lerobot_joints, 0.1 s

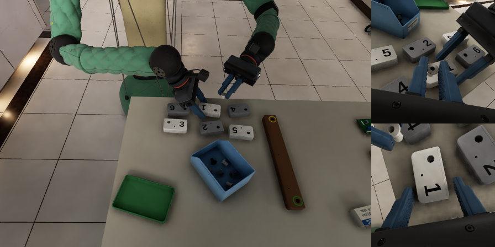R joints 47 9 -51 88 -127 77 -19, 820 194 18, 17 55 -82, 96 -28 0, 58. L joints 21 46 -22 109 -104 42 -27, 814 263 76, 63 -68 -38, -74 -67 -4, 16. Torso joints 693. Camera 1284 54 569, -59 11 -80, 13 99 4
{"right_j1.pos": 46.9, "right_j2.pos": 8.8, "right_j3.pos": -50.7, "right_j4.pos": 88.2, "right_j5.pos": -126.6, "right_j6.pos": 77.1, "right_j7.pos": -18.6, "right_grip.pos": 53, "left_j1.pos": 20.9, "left_j2.pos": 45.9, "left_j3.pos": -22.5, "left_j4.pos": 108.9, "left_j5.pos": -104.2, "left_j6.pos": 41.6, "left_j7.pos": -27.4, "left_grip.pos": 15, "t1.pos": 692.7}

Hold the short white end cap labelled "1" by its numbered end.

{"right_j1.pos": 46.9, "right_j2.pos": 8.8, "right_j3.pos": -50.7, "right_j4.pos": 88.2, "right_j5.pos": -126.7, "right_j6.pos": 77.0, "right_j7.pos": -18.5, "right_grip.pos": 53, "left_j1.pos": 21.0, "left_j2.pos": 45.9, "left_j3.pos": -22.5, "left_j4.pos": 109.0, "left_j5.pos": -104.3, "left_j6.pos": 41.6, "left_j7.pos": -27.3, "left_grip.pos": 0, "t1.pos": 692.8}
